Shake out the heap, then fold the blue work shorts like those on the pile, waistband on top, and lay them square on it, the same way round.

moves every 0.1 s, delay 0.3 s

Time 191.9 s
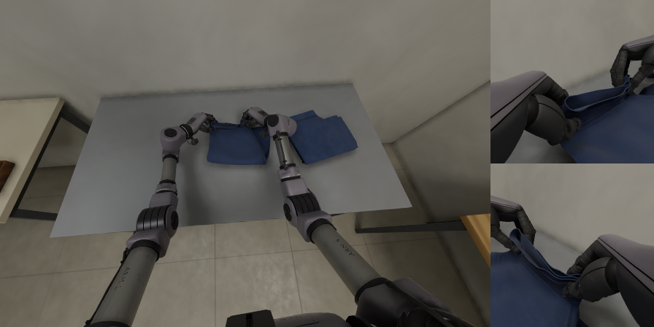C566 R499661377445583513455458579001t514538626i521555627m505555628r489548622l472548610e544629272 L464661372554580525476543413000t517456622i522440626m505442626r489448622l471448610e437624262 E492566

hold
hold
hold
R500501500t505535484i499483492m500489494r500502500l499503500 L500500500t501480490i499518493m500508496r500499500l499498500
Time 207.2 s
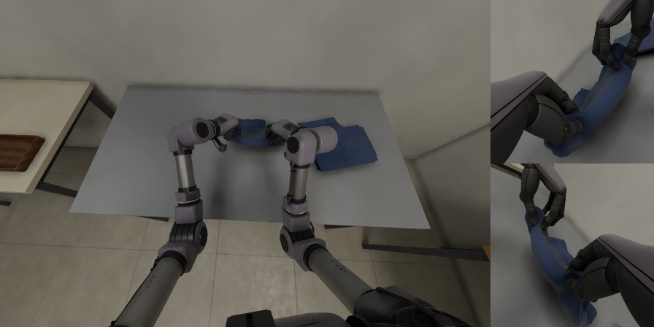C566 R528639339486598513447481583005t515551621i522568626m505574624r487571621l468568610e542643250 L491639345519597512444521420004t516460623i521442627m505440625r488441621l471447610e458634252 E492566

hold
hold
hold
R501495503501500500500 L501496503501500500500
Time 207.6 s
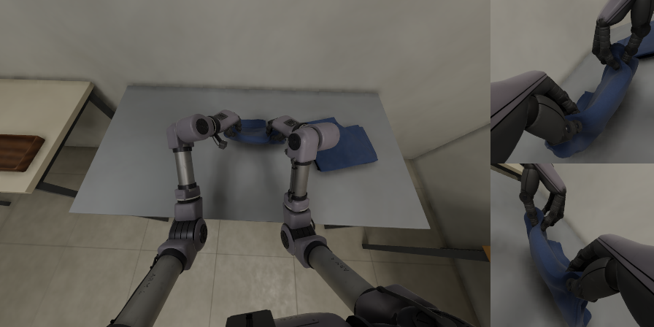C566 R528637340485598514447480583005t515551621i522568626m505574624r487571621l468568610e543643251 L491637346519597514444522420004t516460623i521442627m505440624r488441621l471447610e458634253 E492566

R502490506502500500500 L501491506
R503485509503500499500 L502486509502500500500
R503480512503500499500 L503482511503500500500
R503476515503500499500 L503478514504500499500
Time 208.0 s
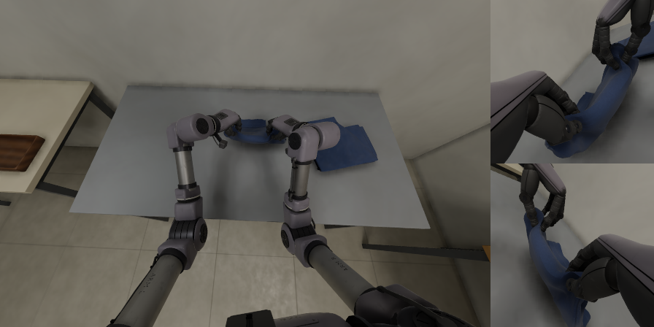C566 R529635341485598516447479582005t515551621i522568626m505574624r487571621l468568610e543642252 L491636348519597514444523420004t516460623i521442627m505440624r488441621l471447610e458633254 E492566

R503473517504500500500 L502475517504500499500
R502472519505500500500 L501475518504500500500
R502473520505500499500 L501476517504500500500
R501475520505500499500 L502477517504500499500
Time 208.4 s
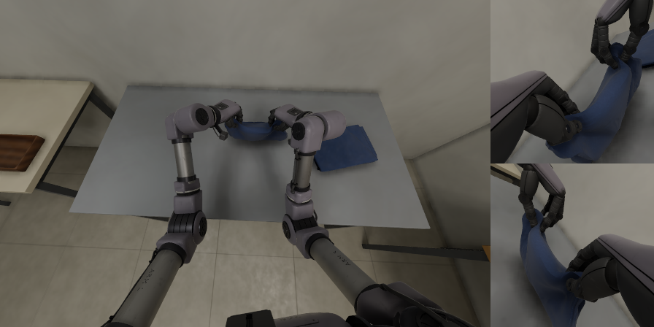C566 R530626347486597520447475581005t515551621i522568626m505574624r487571621l468568610e544638260 L493627354520596519444527422004t516460623i521442627m505440624r488441621l471447610e458628259 E492566

R501477520505500499500r500497499 L501477518505499499500
R500479521504499500500 L500478518505498500500
R499480521503497500500 L499479518504498500500
R497480523503495500500 L498479519503496500500
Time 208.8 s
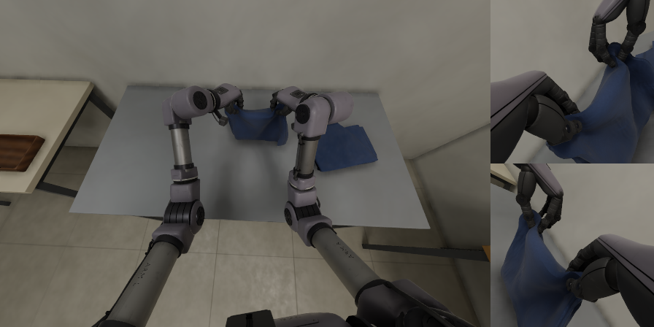C566 R531615356487595527447471579005t515551621i522568626m505574624r487570621l468568610e545632269 L493616362521595525445532423004t516460623i521442627m505440625r488441621l471447610e457621266 E492566

R494480524504495500500 L494480519503495500500
R492480524504495500500 L491481519504495500500
R489482524503495500500 L489482519504495500500
R487483525503495500500 L487481520503495500500
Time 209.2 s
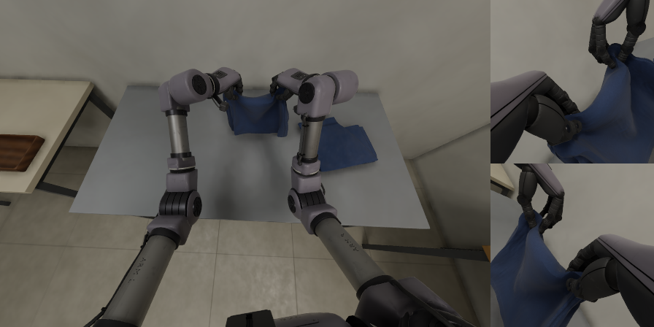C566 R529606366486594530442467575005t515551621i522568626m505574624r487570621l468568610e547624277 L492608370519593530449536422004t516460623i521442627m505440625r488441621l471447610e456614271 E492566

R485483526503495500500 L484482521503494500500
R483484527503496500500 L482483521503494500500
R483486526503496500500 L481484520503495500500
R484488524503496500500 L482486518503495500500
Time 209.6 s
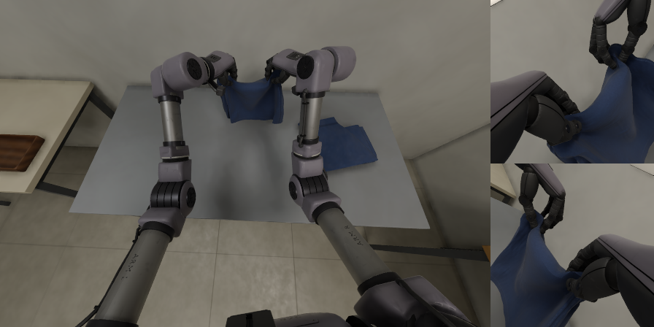C566 R524599377483593532436465568005t515551621i522568626m505574624r487570621l468568610e546614285 L486600379517592536455540420004t515460623i521442627m505440625r488441621l471447610e452606276 E492566

R485490521503496500500 L484489515503496500500
R488493516503497500500 L488492512502497500500
R492496511 L491494508502498500500
R496498505 L495497504
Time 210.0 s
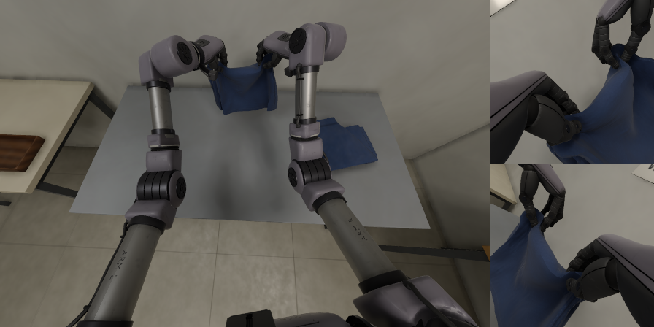C566 R517594388481592534432463563005t515551621i522568626m505574624r487570621l468568610e543602291 L479594387514590540461543419004t515460623i521442627m505440625r488441621l471447610e448599279 E492566

hold
R500500500
hold
hold
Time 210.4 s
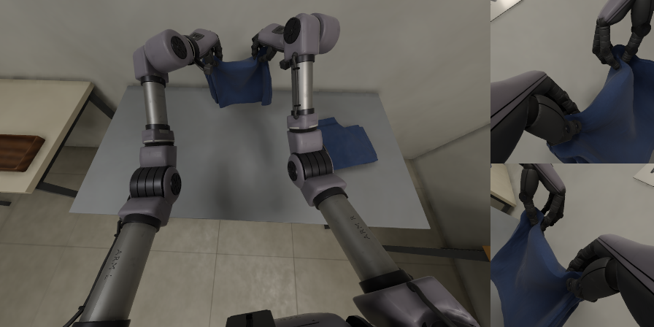C566 R514592391481591536431462562005t515551621i522568626m505574624r487570621l468568610e542599292 L476592389514590542462544419004t515459623i521442627m505440625r488441621l471447610e447596280 E492566

hold
hold
hold
R500499500500499500500
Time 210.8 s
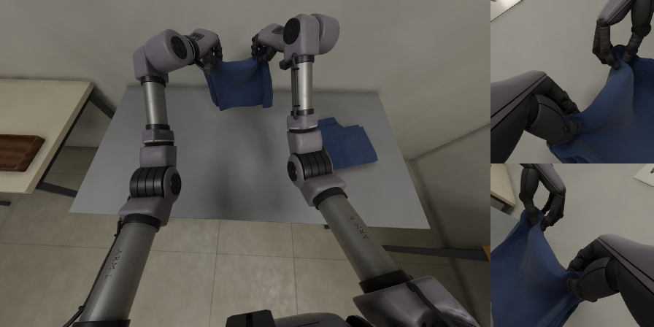C566 R514593391481591536431462562005t515551621i522568626m505574624r487570621l468568610e542599292 L476592389514590542462544419004t515459623i521442627m505440625r488441621l471447610e447597280 E492566

hold
hold
hold
hold
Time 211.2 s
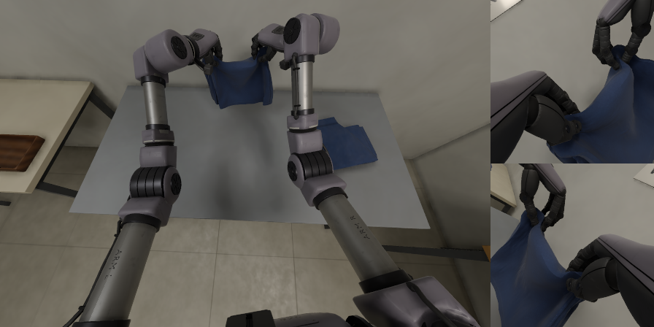C566 R514593391481591536431462561005t515551621i522568626m505574624r487570621l468568610e542599292 L476592389514590542462544419004t515459623i521442627m505440625r488441621l471447610e447597280 E492566

hold
hold
hold
hold
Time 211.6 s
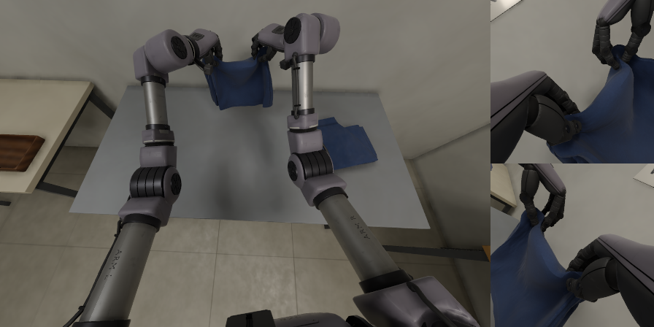C566 R514593391481591535431462561005t515551621i522568626m505574624r487570621l468568610e542599292 L476593389514590542462544419004t515459623i521442627m505440625r488441621l471447610e447597280 E492566

hold
hold
hold
hold
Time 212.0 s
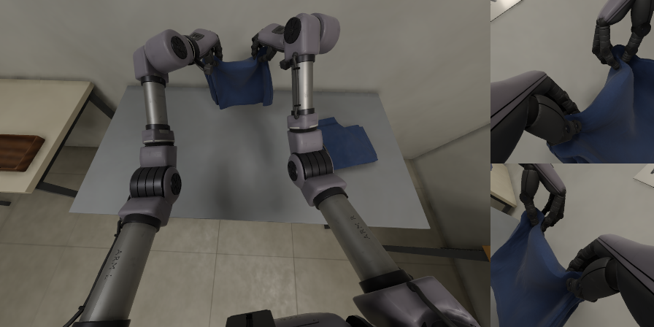C566 R514593391481591535431462561005t515551621i522568626m505574624r487570621l468568610e542599292 L476592389514590542462544419004t515459623i521442627m505440625r488441621l471447610e447597280 E492566

hold
hold
hold
hold
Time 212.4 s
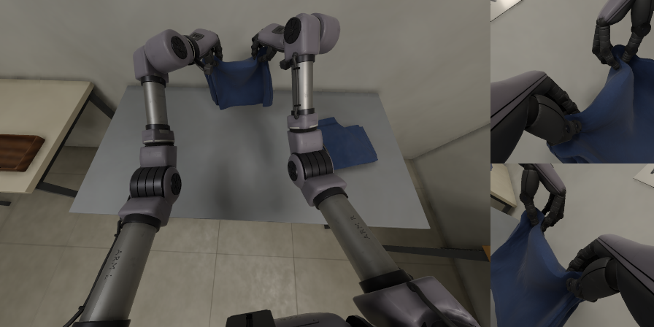C566 R514593391481591535431462561005t515551621i522568626m505574624r487570621l468568610e542599292 L476592389514590542462544419004t515459623i521442627m505440625r488441621l471447610e447597280 E492566

hold
hold
hold
hold
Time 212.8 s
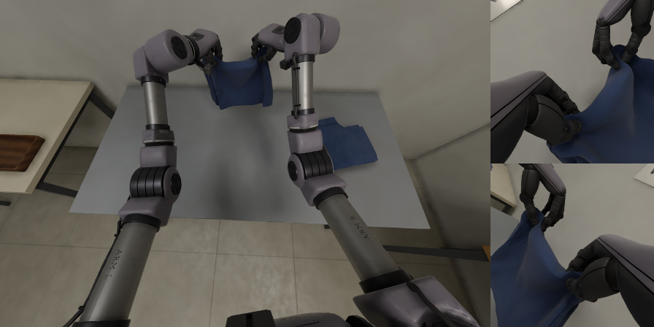C566 R514593391481591535431462561005t515551621i522568626m505574624r487570621l468568610e542599292 L476592389514590542462544419004t515459623i521442627m505440625r488441621l471447610e447597280 E492566

hold
hold
hold
B499499500
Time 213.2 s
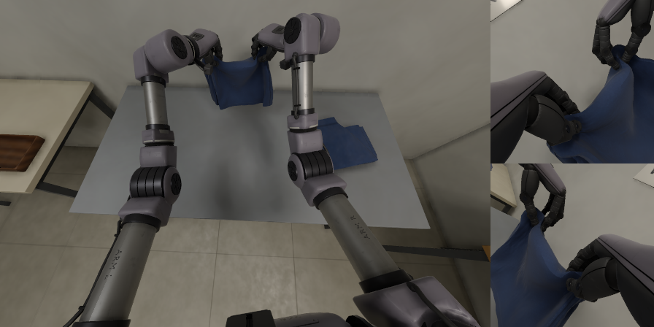C566 R514593391481591535431462561005t515551621i522568626m505574624r487570621l468568610e542599292 L476592389514590542462544419004t515459623i521442627m505440625r488441621l471447610e447597280 E492566

B498494501
B497487501
B495478502
B493470503
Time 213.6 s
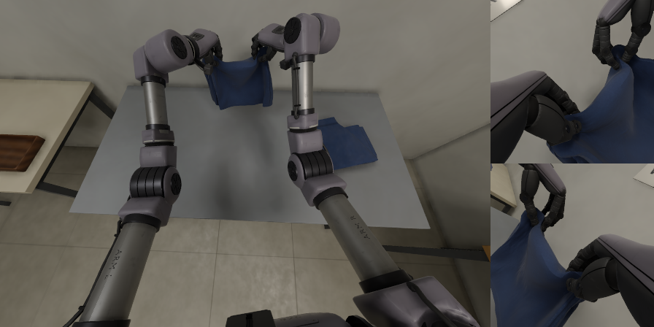C566 R514593391480591535431461561005t515551621i522568626m505574624r487570621l468568610e543599292 L476592389514590542462544419004t515459623i521442627m505440625r488441621l471447610e447597280 E492566

B492463505
R502500500 B490457505
B489451506
B488445506
